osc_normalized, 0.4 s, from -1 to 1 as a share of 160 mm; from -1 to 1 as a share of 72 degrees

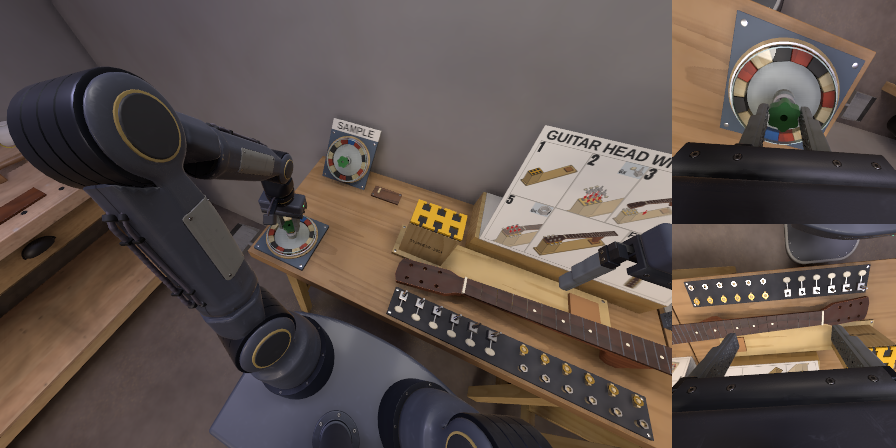R 297 -266 324, 0 0 -100, 0 100 0, 110. L 335 330 71, 0 0 -100, -24 97 0, 36. Base. Camera 36 32 649, 51 25 -82, 44 -90 0

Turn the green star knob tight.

[0.000, 0.000, 0.000, 0.000, 0.000, 0.000, -1.00, -0.001, 0.003, -0.001, 0.000, -0.004, -0.692, 1.00, 0.000, 0.000, 0.000]
